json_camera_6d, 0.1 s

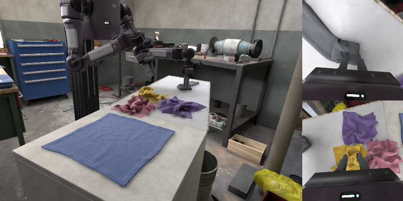R 6 -146 1034, 39 91 11, -44 29 -85, 33. L 236 -106 1272, -5 94 34, 14 34 -93, 25. Base. Camera 1160, 4 -94 -34
{"right": {"position": [0.006, -0.146, 1.034], "rotation": [0.808, -0.288, -0.514, -0.438, 0.290, -0.851], "gripper": 0.033}, "left": {"position": [0.236, -0.106, 1.272], "rotation": [0.989, -0.005, 0.146, 0.139, 0.344, -0.929], "gripper": 0.025}, "base": [0.000, 0.000, 0.000]}

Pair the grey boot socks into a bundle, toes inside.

{"right": {"position": [0.006, -0.146, 1.035], "rotation": [0.808, -0.288, -0.514, -0.438, 0.290, -0.851], "gripper": 0.033}, "left": {"position": [0.235, -0.096, 1.276], "rotation": [0.990, -0.007, 0.143, 0.137, 0.342, -0.930], "gripper": 0.025}, "base": [0.000, 0.000, 0.000]}
